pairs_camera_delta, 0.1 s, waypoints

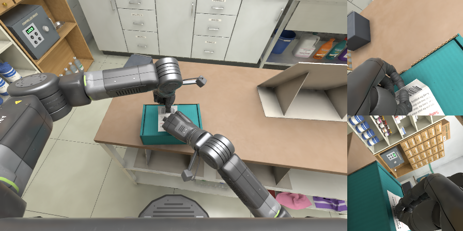R -12 39 605, -16 -4 99, -81 -57 -16, 0, tips 15 42 124, 23 51 125, 6 50 125, -10 41 60, -22 41 55. L -24 -17 640, -7 80 60, 11 61 -79, 0, tips 19 -46 104, 18 -58 108, 6 -45 63, -10 -43 56, -22 -42 51. Base. Head 0 55. Camera 1453, 0 -57 -82

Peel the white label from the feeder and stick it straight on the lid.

R: position x=+2 y=+6 z=+8 rotation rx=-0.3 ry=+0.1 rz=+0.0 thumb thumb_x=+3 thumb_y=+20 thumb_z=-9 index index_x=-3 index_y=-11 index_z=-4 middle middle_x=+0 middle_y=-10 middle_z=-6 ring ring_x=+0 ring_y=+0 ring_z=+0 little little_x=+1 little_y=-1 little_z=-1 | L: position x=+0 y=+0 z=+0 thumb thumb_x=+3 thumb_y=-15 thumb_z=-10 index index_x=+4 index_y=+15 index_z=-11 middle middle_x=+0 middle_y=+1 middle_z=+0 ring ring_x=+0 ring_y=+0 ring_z=+0 little little_x=+1 little_y=+1 little_z=+1 | base forward=+0 left=+0 turn_left=+0.0 | head pan=-0.7 tilt=-0.3
